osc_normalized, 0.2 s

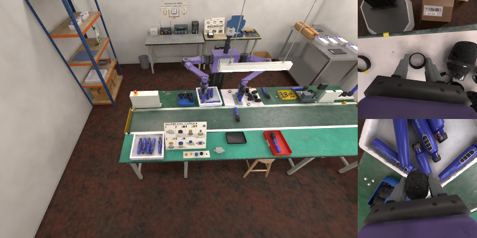R 400 -317 136, 1 -1 -100, 64 77 0, 52. L 307 229 15, -20 6 -98, 30 95 0, 42. Base. Camera 1938 -713 1481, -63 3 -77, 7 100 -2

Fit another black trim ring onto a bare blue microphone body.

[-0.090, 0.322, 0.006, 0.000, 0.000, 0.000, 0.09, 0.000, 0.000, 0.000, 0.000, 0.000, 0.000, 0.22, 0.000, 0.000, 0.000]
